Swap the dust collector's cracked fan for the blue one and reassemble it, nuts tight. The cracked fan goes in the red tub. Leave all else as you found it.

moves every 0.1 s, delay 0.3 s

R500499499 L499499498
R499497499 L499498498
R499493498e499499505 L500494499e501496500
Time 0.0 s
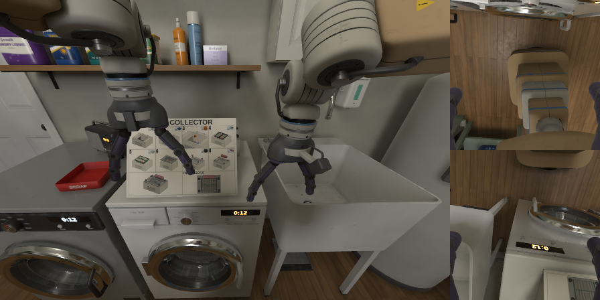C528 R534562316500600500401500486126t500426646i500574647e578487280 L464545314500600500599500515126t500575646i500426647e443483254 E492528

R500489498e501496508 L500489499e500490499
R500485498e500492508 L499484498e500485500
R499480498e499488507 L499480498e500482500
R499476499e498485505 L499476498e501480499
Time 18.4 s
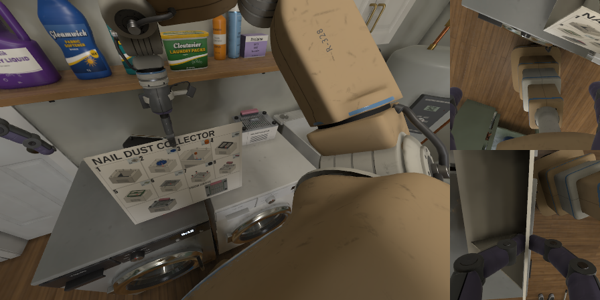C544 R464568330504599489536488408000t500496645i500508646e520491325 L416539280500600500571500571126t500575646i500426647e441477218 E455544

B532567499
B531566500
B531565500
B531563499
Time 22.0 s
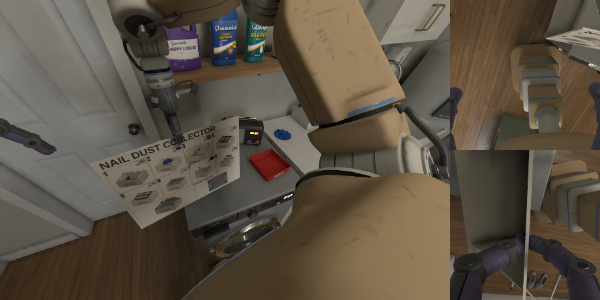C544 R467569334506599490555489417000t500495645i500508646e518490324 L416539280500600500571500571126t500575646i500426647e438477217 E455544

R510503514501479501500
R510502514501479500500e500504504
R510502514501479500500e499504504
R509503513501479500500e499502502
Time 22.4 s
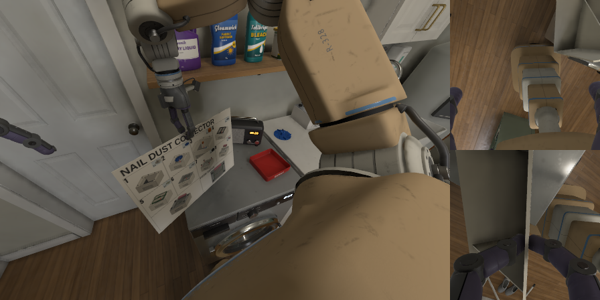C544 R471571341507600494578491438000t500495645i500508646e520490326 L416539280500600500571500571126t500575646i500426647e438477217 E455544

R510502513501478500500e500504504
R510502514501479500500
R510503514501479499500
R510503513501479499500e499505504
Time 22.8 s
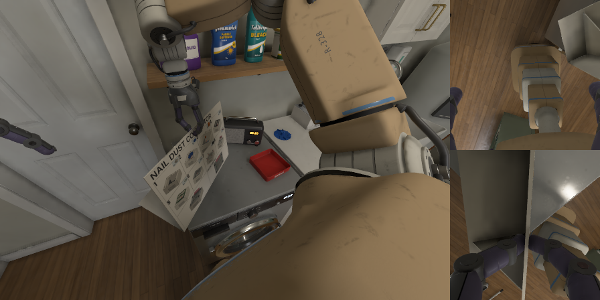C544 R476573348508600497594491466000t500495645i500508646e521491327 L416539280500600500571500571126t500575646i500426647e438477217 E455544

R509502513501479499500
R510502514501479499500e499506505
R510502514500479499500e499505505
R510502513500479499500e499505505
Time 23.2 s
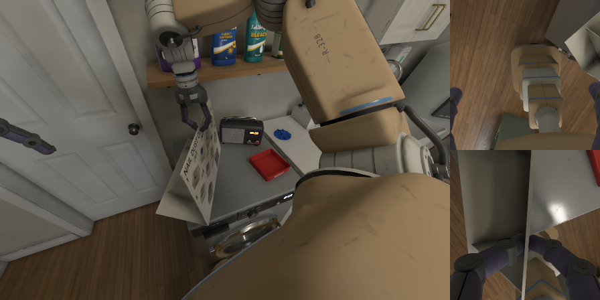C544 R480575355510600500600490497000t500495645i500508646e523492329 L416539280500600500571500571126t500575646i500426647e438476217 E455544

R508503512501481499500e499506505
R506510506501488499500e498510507
R502516501e497511508
R500516498
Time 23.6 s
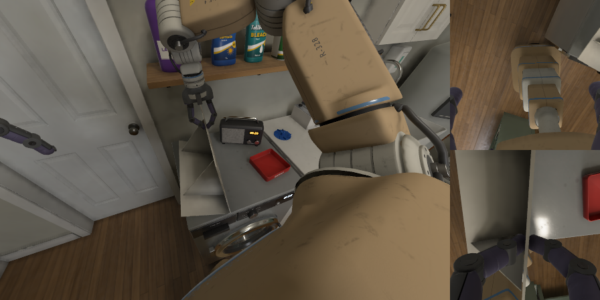C544 R484577362511599503595489528000t500495645i500508646e524494331 L416539280500600500571500571126t500575646i500426647e438476217 E455544

R500513497500500500500
R500510498
R501508498
R501504498
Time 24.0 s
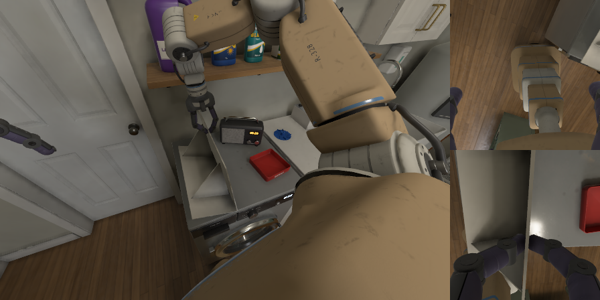C544 R485584363511599504593488535000t500495645i500508646e524498335 L416540280500600500571500571126t500575646i500426647e438476216 E455544

hold
hold
hold
hold
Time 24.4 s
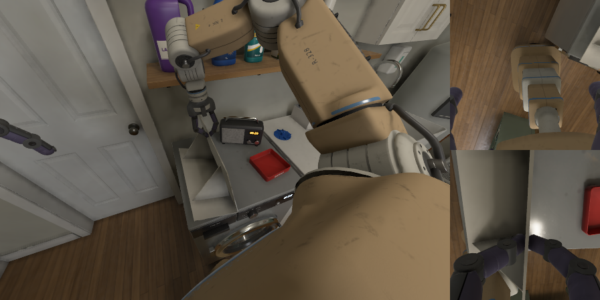C544 R485588364512599504593488535000t500495645i500508646e524500336 L416540280500600500571500571126t500575646i500426647e438476216 E455544

R491499494500500501500t500517491i500468479
R482500491t500513494i500473483
R476502489500500501500t500511495i500476486
R474504488499500502500t500509496i500479488
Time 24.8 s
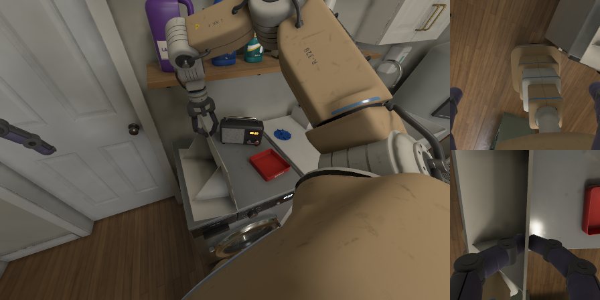C544 R484588363511599504593488535000t500495645i500508646e524500336 L416540280500600500571500571126t500575646i500426647e438476217 E455544

R474506488t500508496i500481489
R475507488500500502500t500508497i500482491
R475510488500500502500t500508497i500484492
R476511489500500502500t500508497i500486493e478519495
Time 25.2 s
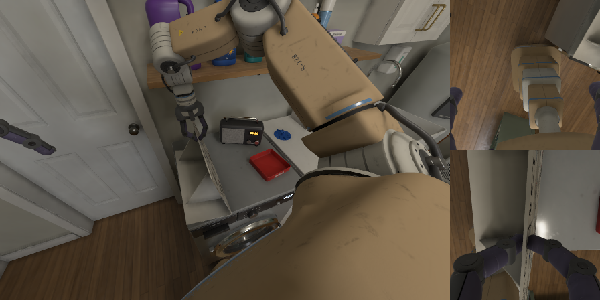C544 R474590360509600503593490535000t500494646i500508646e517503334 L416540280500600500571500571126t500575646i500426647e438477217 E455544

R480510491i500487494e480521496
R485508493499500501500i500488494e485515495
R492504495e491508496
R499500497500500501500i500489495
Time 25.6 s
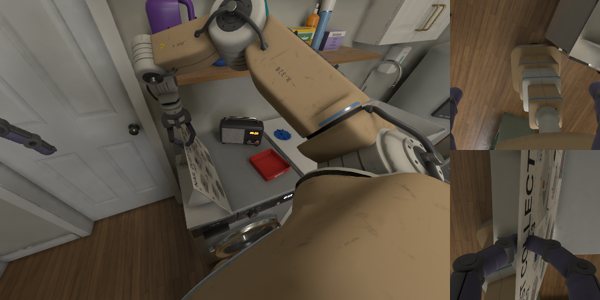C544 R463595355507600503593492535000t500492647i500507645e508508332 L416540280500600500571500571126t500575646i500426647e438476217 E455544

Rt500509496
hold
hold
Ri500489495
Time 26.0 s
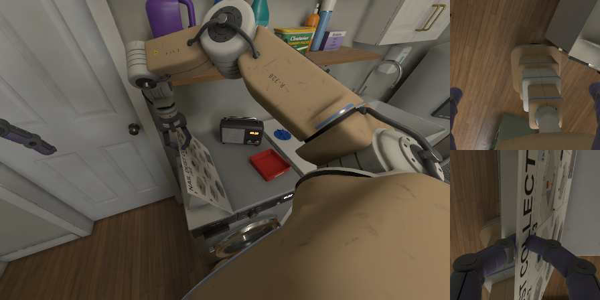C544 R460597354507600502593493535000t500492647i500507645e505512331 L416540280500600500571500571126t500575646i500426647e438476217 E455544

Rt500504498i500494498
Rt500499500i500499500
Rt500498500i500502500
Rt500496500i500504500
Rt500489499i500512500
Rt500476498i500523501
Rt500481499i500518501
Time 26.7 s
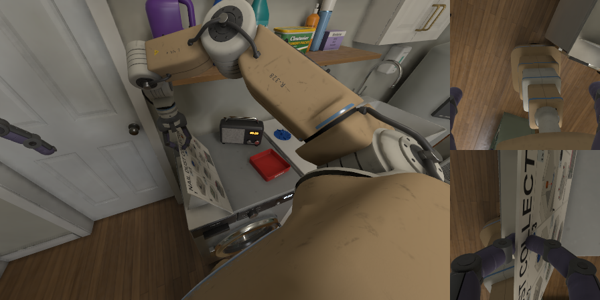C544 R460597354506600502593493535002t500489648i500508646e505511331 L416540280500600500571500571126t500575646i500426647e438477217 E455544

Rt500490499
hold
Ri500502500
Rt500501500
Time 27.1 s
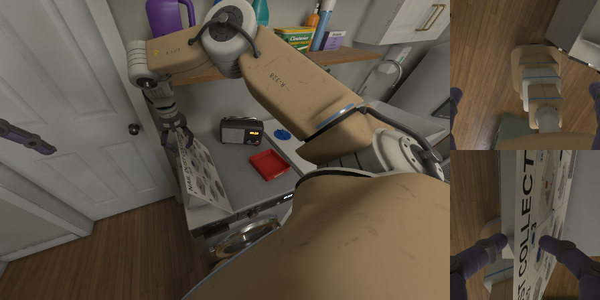C544 R460597354506600502593493535039t500470646i500525647e505511331 L416540280500600500571500571126t500575646i500426647e438477217 E455544

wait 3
R500494498
R500487498
R500482498
R500479498
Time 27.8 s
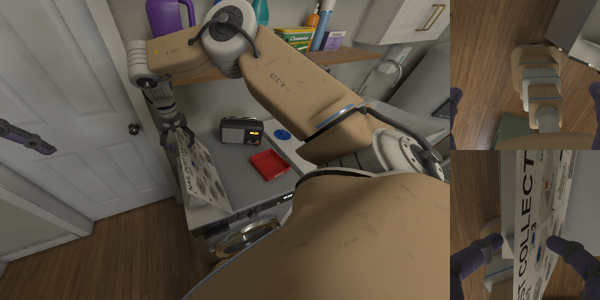C544 R460597354506600502593493535044t500469646i500530647e505511331 L416540280500600500571500571126t500575646i500426647e438477217 E455544

R500479498
R500481497
R500486497
R501493498
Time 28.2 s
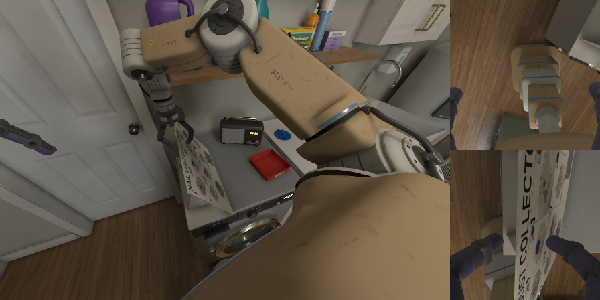C544 R459590354506600502593494535044t500469646i500530647e505508329 L416540280500600500571500571126t500575646i500426647e438477217 E455544

hold
hold
hold
hold
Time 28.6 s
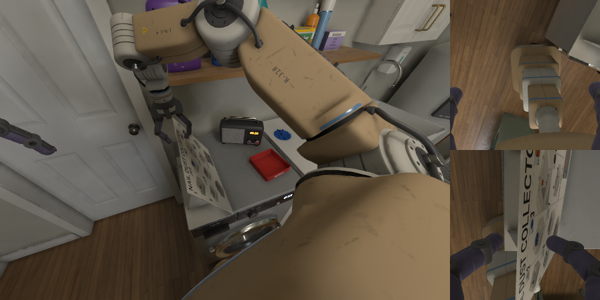C544 R459585354506600502593493535044t500469646i500530647e504506326 L416540280500600500571500571126t500575646i500426647e438477217 E455544

hold
hold
R502499498
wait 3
R502499496499500503500
R502498495498500506500
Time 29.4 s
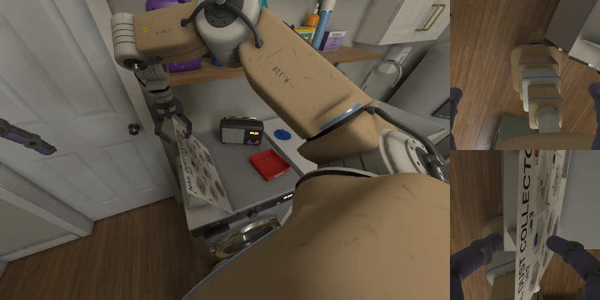C544 R459585354506600502593493535044t500469646i500530647e504506326 L416540280500600500571500571126t500575646i500426647e438477217 E455544

R502497496499500505500
hold
hold
hold
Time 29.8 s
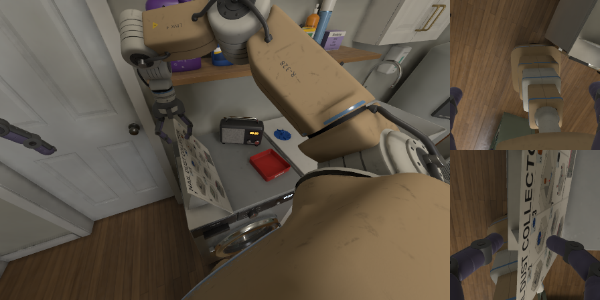C544 R459584353501600501594499535044t500469646i500530647e508505329 L416540280500600500571500571126t500575646i500426647e438477217 E455544

hold
hold
B500499500
B498497500
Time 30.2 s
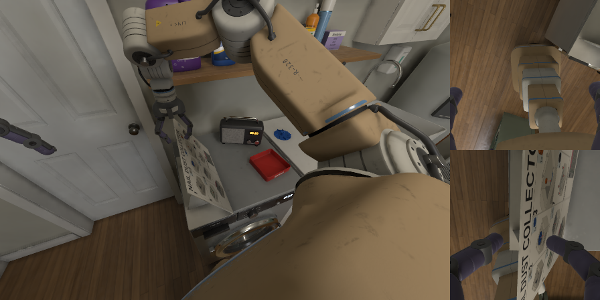C544 R459584353500600501594499535044t500469646i500530647e510504330 L416540280500600500571500571126t500575646i500426647e438477217 E455544

B496493501
B494488501
B492484501
B490481501
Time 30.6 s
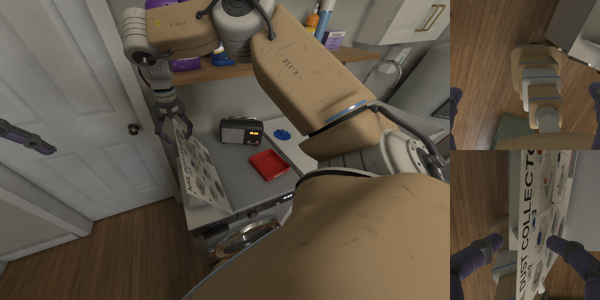C544 R459584353501600501594499535044t500469646i500530647e510504330 L416540280500600500571500571126t500575646i500426647e438477217 E455544

B488477502
R501499499 B485473502
B484470503
B482466503
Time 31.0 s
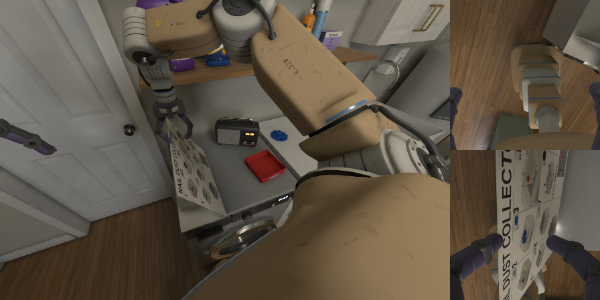C544 R459584353500600501594499535044t500469646i500530647e509504330 L417540280500600500571500571126t500575646i500426647e437476216 E455544

B481464503
B479461503
B478458503
B476455503
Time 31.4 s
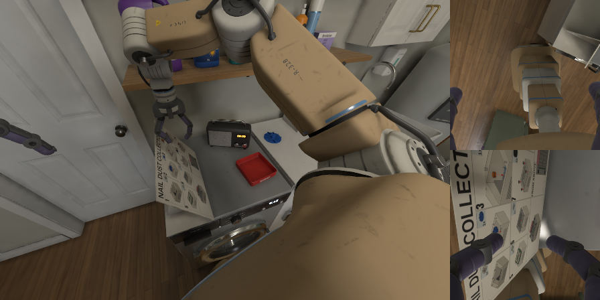C544 R459584353500600501594499535044t500469646i500530647e508504330 L417540280500600500571500571126t500575646i500426647e436476216 E455544

B475454503
B474450504
B473449504
B472448504
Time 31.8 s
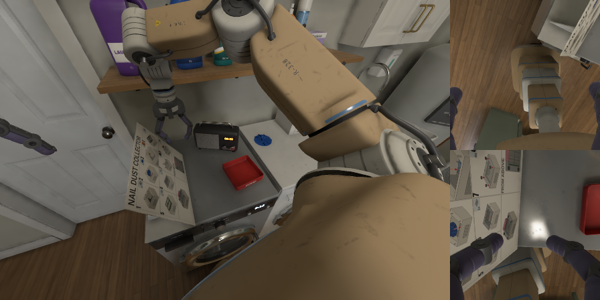C544 R459584353501600501594499535044t500469646i500530647e507504329 L416540280500600500571500571126t500575646i500426647e436476216 E455544

B472446504
B471444505
B470444505
B470444504
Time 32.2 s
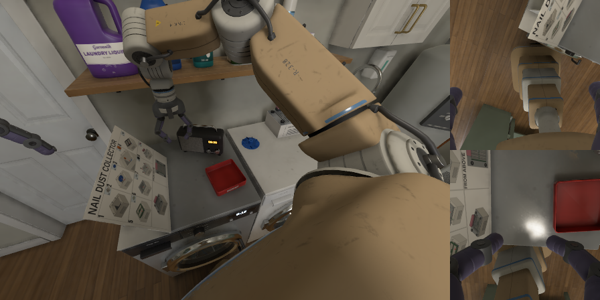C544 R459584353500600501594499535044t500469646i500530647e507504329 L416540280500600500571500571126t500575646i500426647e435476216 E455544

B471444504
B470443504
B471445504
B472446504
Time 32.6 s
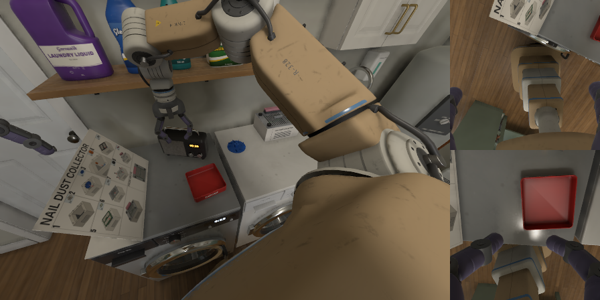C544 R459584353500600501594499535044t500469646i500530647e506504329 L416540280500600500571500571126t500575646i500426647e435476216 E455544

B471446505
B472447504
B473449504
B474451504
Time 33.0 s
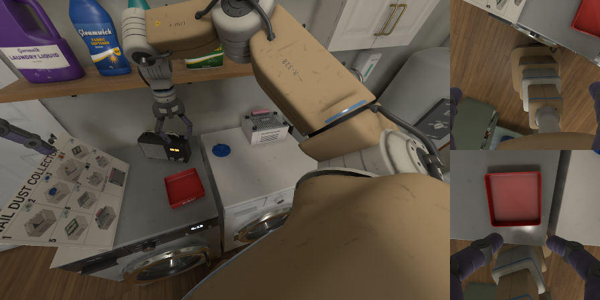C544 R459584353500600501594499535044t500469646i500530647e506504329 L416540280500600500571500571126t500575646i500426647e435477216 E455544

B475453504
B477455503
B479459503
B480462503
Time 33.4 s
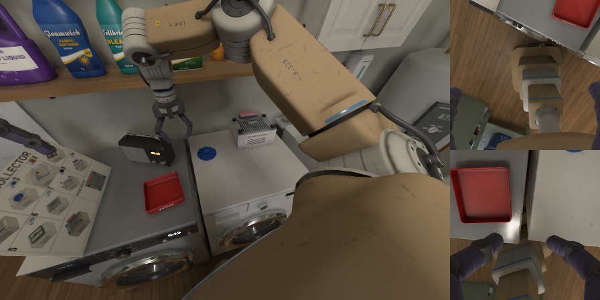C544 R459584353500600501594500535044t500469646i500530647e506504329 L416540280500600500571500571126t500575646i500426647e435477216 E455544

B481464503
B483468503
B484470502
B486474502
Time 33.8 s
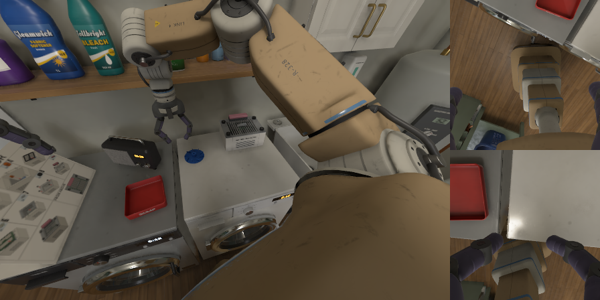C544 R459584353500600500594499535044t500469646i500530647e507504329 L416540280500600500571500571126t500575646i500426647e435477216 E455544

B488477502
B490481502
B492486501
B495490501
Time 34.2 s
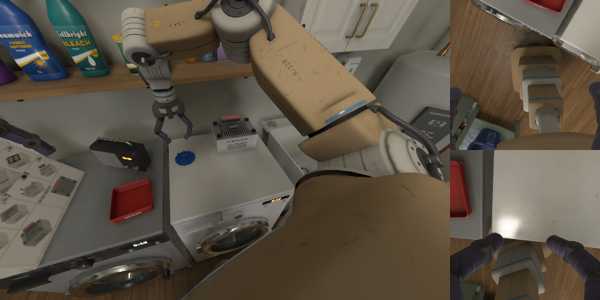C544 R459584353500600501594500535044t500469646i500530647e508504330 L416540280500600500571500571126t500575646i500426647e436477216 E455544

B497494500
hold
hold
hold
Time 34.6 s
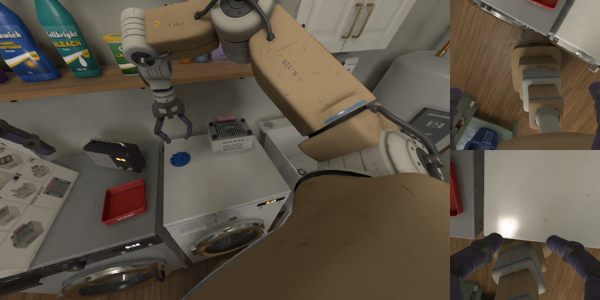C544 R459584353500600501594499535044t500469646i500530647e508504330 L416540280500600500571500571126t500575646i500426647e437477217 E455544

R508501509507501502500t500512500i500488500
R516505521514503504500t500503499i500495499
R522509533517503505500t500504500i500496500
R526513542517503505500t500505500i500495500
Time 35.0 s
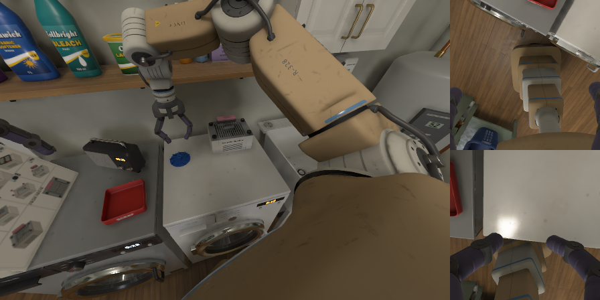C544 R459584354500600502594499535044t500470646i500530647e510504330 L416540280500600500571500571126t500575646i500426647e438477217 E455544

R528516546515503504500t500504500i500496500e527515521
R528517547514502504500t500505500i500495500e527519521
R528517547513502503500t500502499i500496499e527523520
R528517548512502503500t500506498i500492497e527529520
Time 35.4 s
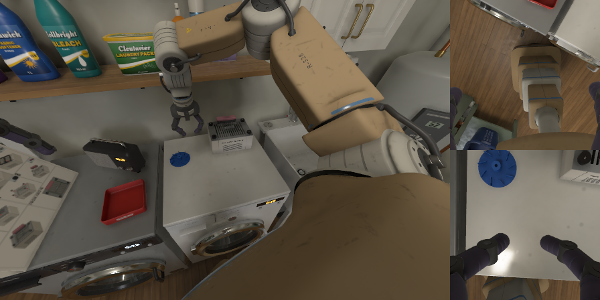C544 R468589370494596526595498530028t500478646i500522647e521504338 L416539280500600500571500571126t500575646i500426647e438477217 E455544

R528518547511502503500t500502499i500497499e527531517
R529518547510501503500t500504499i500494498e527531514
R528518547510501503500t500499501i500501501e525531511
R529519548510501503500t500502500i500496500
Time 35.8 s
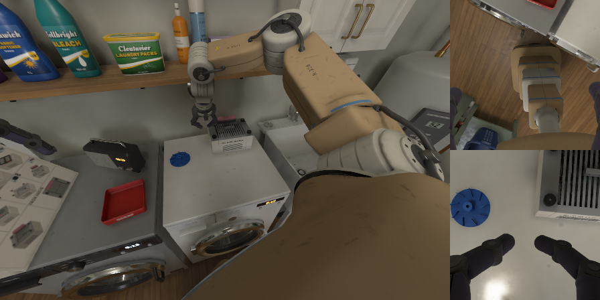C544 R480598392490590542596498527017t500483645i500516645e534514347 L416540280500600500571500571126t500575646i500426647e438477217 E455544

R529520548510501503500t500498501i500504502
R528520547509501503500t500498501
R528522548508501503500
R527522546508501503500e502530502
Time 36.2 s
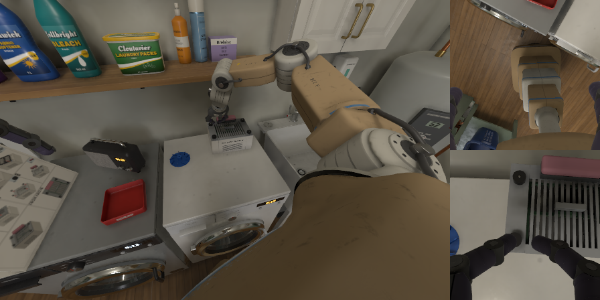C544 R492606413488584554597498525013t500484645i500514645e544526351 L416540280500600500571500571126t500575646i500426647e437476216 E455544

R525522542507500502500e495532500
R521520534506500502500
R511513518
R504507505
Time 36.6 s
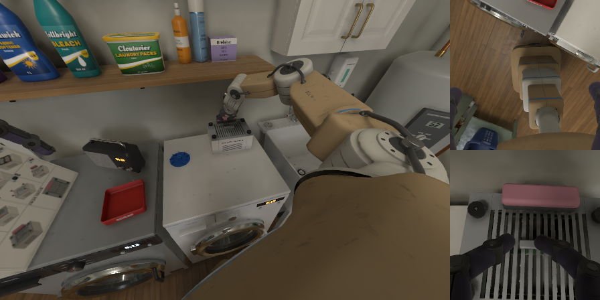C544 R503616434486577562597500522019t500482646i500517646e548536352 L416540280500600500571500571126t500575646i500426647e437476216 E455544

hold
hold
hold
hold
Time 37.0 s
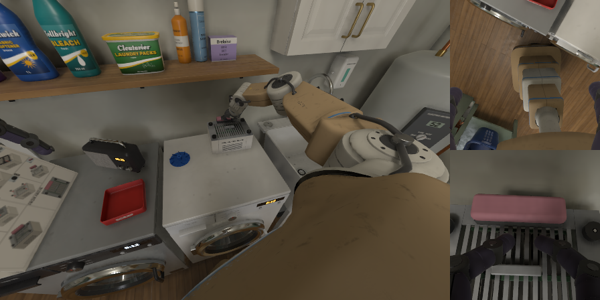C544 R508622441485575565597500523019t500482646i500517646e545544352 L416539280500600500571500571126t500575646i500426647e437476216 E455544

hold
R500498497
R499497497
hold
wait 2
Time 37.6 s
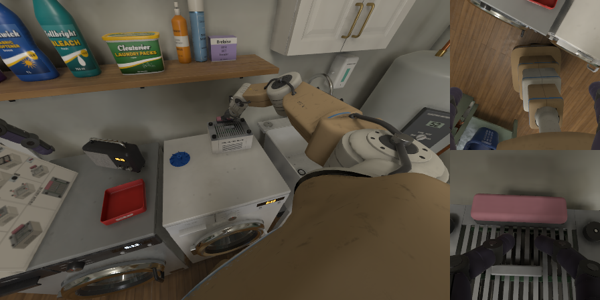C544 R507622441485574565597500523019t500482646i500517646e545545352 L416539280500600500571500571126t500575646i500426647e437476216 E455544

R498505495
R496512493
R497513494
R499509497
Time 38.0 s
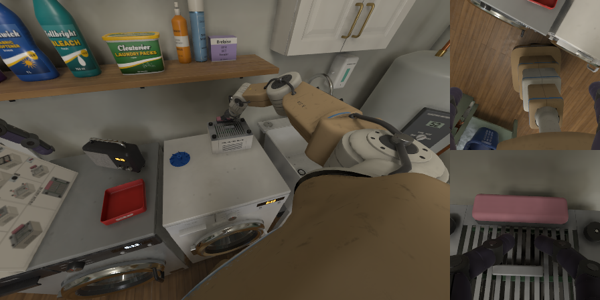C544 R507622441485574565597500523019t500482646i500517646e545544352 L416539280500600500571500571126t500575646i500426647e437476216 E455544

R500507497
R501506497
R500503497
hold
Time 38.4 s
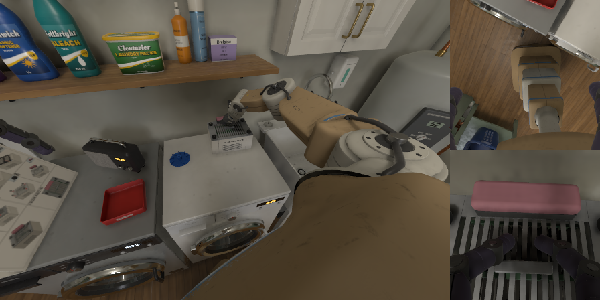C544 R506628440485574565597500523019t500482646i500517646e543548352 L416539280500600500571500571126t500575646i500426647e438476216 E455544

hold
hold
R502501492
R503504487500501500500
R504504483
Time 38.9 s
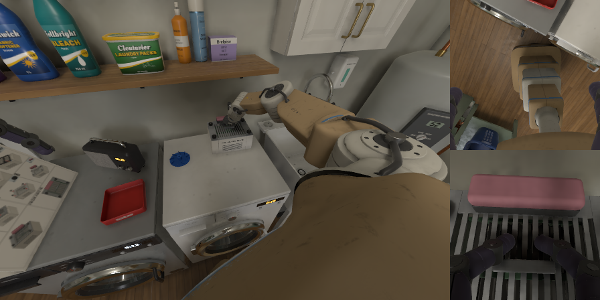C544 R506630440485574565597500523019t500482646i500517646e542550351 L416539280500600500571500571126t500575646i500426647e438476216 E455544

R505505477
R507506469
R508506463t500499500
R508506463
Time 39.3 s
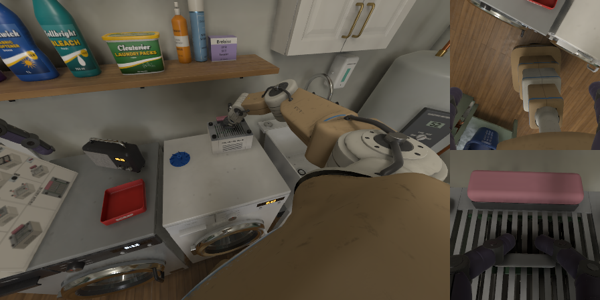C544 R506630438485573567598501521019t500482646i500518647e545549351 L416539280500600500571500571126t500575646i500426647e438476216 E455544

R508506464t500499500
R509506464
R509507464
R509507463
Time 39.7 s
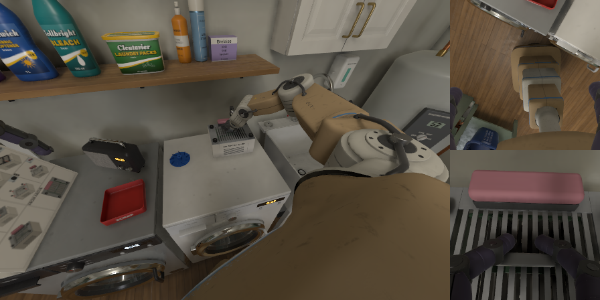C544 R508630429485573567598501521020t500482646i500518647e555545351 L416539279500600500571500571126t500575646i500426647e438476215 E455544

R509507463
R509507463i500501500
R510507463
R510507463
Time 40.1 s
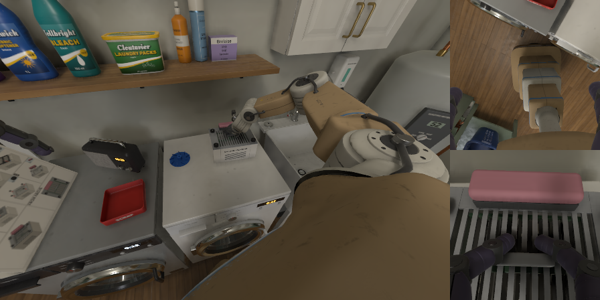C544 R511630418485573567598501521020t500481646i500518647e562543350 L416539279500600500571500571126t500575646i500426647e438476215 E455544

R509507464i500501499
R509507466
R510507464
R510507464i500502500
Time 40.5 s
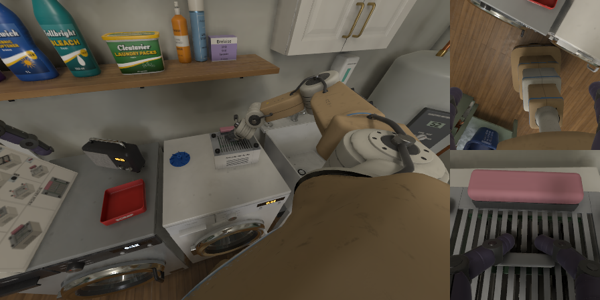C544 R513630408485573567598501521020t500481646i500518647e568543349 L416539279500600500571500571126t500575646i500426647e438476215 E455544

R510507463
R510507463
R510507463
R510507462i500502501
